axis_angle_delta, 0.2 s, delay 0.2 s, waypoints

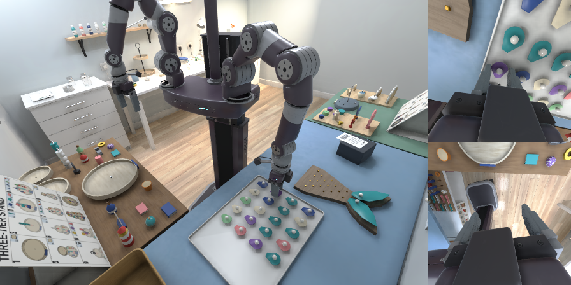R 260 -288 1099, 0 0 -100, 0 -100 0, 94. L 172 426 829, 0 0 -100, 100 -2 0, 38. Base. Camera 753 564 1489, -65 -49 -58, -55 83 -8

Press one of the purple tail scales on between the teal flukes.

right position: 0.0 0.0 0.0
left position: 0.0 0.0 0.0; rotation: 0.30 0.27 -0.91 0.5; gripper: 0.0
base: 0.0 0.0 -0.1
